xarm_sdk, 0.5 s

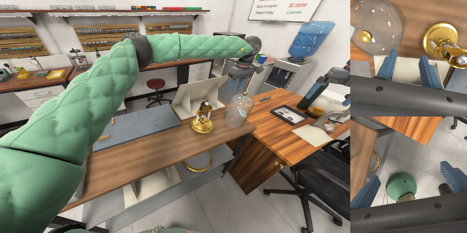R 618 -624 322, 1 0 -100, -40 -91 0, 110. L 776 -300 275, -1 0 -100, -36 93 1, 40. Base. Head 4 41. Camera 147 -3 602, 75 6 -66, 7 -100 -1
right.set_servo_cartesian([617.6, -624.1, 321.6, -179.9, -0.3, -23.8])
right.set_gripper_position(850)
left.set_servo_cartesian([776.4, -299.7, 274.7, 179.6, -0.3, -159.0])
left.set_gripper_position(309)
base.move(0.0, 0.0, 0.0)
head.move(3.9, 41.0)

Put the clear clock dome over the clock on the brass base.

right.set_servo_cartesian([617.4, -625.1, 321.2, -179.9, -0.3, -23.8])
left.set_servo_cartesian([800.0, -382.2, 271.8, 180.0, 0.0, -159.0])
